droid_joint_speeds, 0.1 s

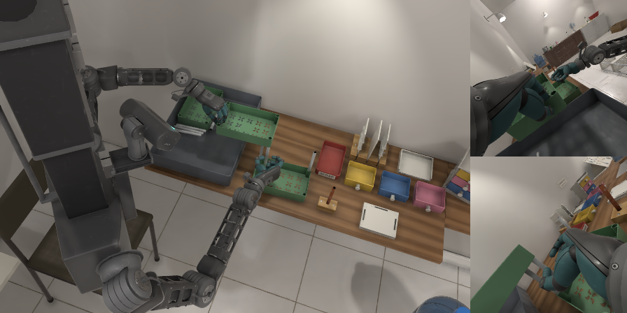R joints 35 -2 -41 78 1 -22 105, 667 165 132, 30 94 -12, 95 -30 2, 14, tips 17 26 107, 17 68 107, 6 44 74, -10 40 66. L joints 93 86 -91 106 128 -44 -43, 529 341 188, 20 -29 -94, -64 69 -35, 0, tips 15 -41 123, 20 -54 125, 3 -52 125, -13 -51 121. Torso joints 210. Base. Camera 61 -747 1500, 28 55 -79, 92 -38 6

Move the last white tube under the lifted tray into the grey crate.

[0.16, -0.08, -0.15, -0.26, -0.30, 0.08, 0.42, 0.85, 0.000, 0.000, 0.000, 0.000, 0.000, 0.000, 0.000, 0.000, 0.000, 0.000, 0.000, 0.000, -0.01, 0.00, -0.01, 0.01, 0.00, 0.02, -0.01, 1.00, 0.000, 0.000, 0.000, 0.000, 0.000, 0.000, 0.000, 0.000, 0.000, 0.000, 0.000, 0.000, -0.003, 0.000, 0.000, 0.00]
